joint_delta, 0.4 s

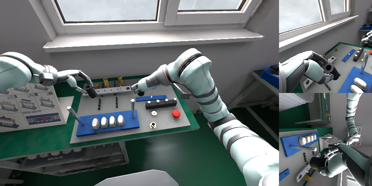R joints 48 33 -14 131 99 -109 -9, 443 -75 235, 61 10 -79, -17 98 0, 22, tips 12 21 104, 20 57 105, 5 56 105. L joints 65 75 -48 117 105 -56 59, 483 140 223, -19 -48 -86, -93 37 0, 20, tips 12 -21 104, 20 -55 106, 5 -52 105. Torso joints 229. Base. Head -9 41. Camera 150 -13 550, 64 -12 -76, -16 -99 2

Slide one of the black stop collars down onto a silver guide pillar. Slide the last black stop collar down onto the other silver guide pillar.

R538471450510498498527485t501514497i499493498m500494498 L392659599528762493238485t503486497i499511497m500502499 B500500500
